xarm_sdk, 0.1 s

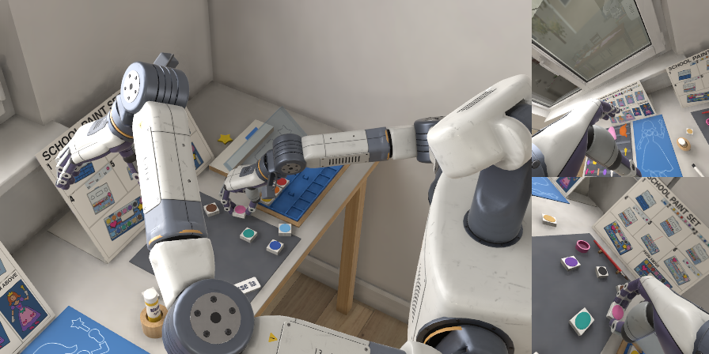R 533 -427 40, 5 -2 -100, 100 -5 5, 25, tips 15 27 124, 24 67 125, 6 67 125, -10 40 59, -21 40 53. L 626 -9 518, 0 0 -100, -100 0 0, 96, tips 15 12 123, 21 -106 124, 4 -106 125, -13 -107 122, -28 -104 102. Base. Camera 204 746 1310, 16 -70 -69, -98 -21 -1
right.set_servo_cartesian([533.4, -427.3, 40.2, 177.0, 1.0, 86.9])
right.set_gripper_position(218)
right.move_thumb(15.1, 27.2, 124.2)
right.move_index(24.2, 66.8, 125.3)
right.move_middle(6.1, 66.8, 125.1)
right.move_ring(-9.5, 40.2, 58.7)
right.move_little(-21.2, 40.2, 53.4)
left.set_servo_cartesian([625.7, -9.4, 517.8, 179.9, 0.0, -89.9])
left.set_gripper_position(850)
left.move_thumb(15.1, 12.0, 123.1)
left.move_index(21.1, -105.7, 124.2)
left.move_middle(4.0, -106.2, 125.3)
left.move_ring(-12.5, -106.9, 121.5)
left.move_little(-28.1, -104.4, 102.2)
base.move(0.0, 0.0, 0.0)

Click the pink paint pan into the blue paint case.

right.set_servo_cartesian([495.1, -461.2, 45.4, 173.0, 1.6, 82.8])
right.set_gripper_position(87)
right.move_thumb(17.0, 46.9, 118.3)
right.move_index(22.8, 56.3, 122.2)
right.move_middle(6.1, 57.2, 121.0)
right.move_ring(-9.6, 41.0, 57.5)
right.move_little(-21.2, 41.2, 51.4)
left.set_servo_cartesian([625.0, -10.0, 518.3, 180.0, 0.0, -89.9])
base.move(0.1, 0.1, 0.0)
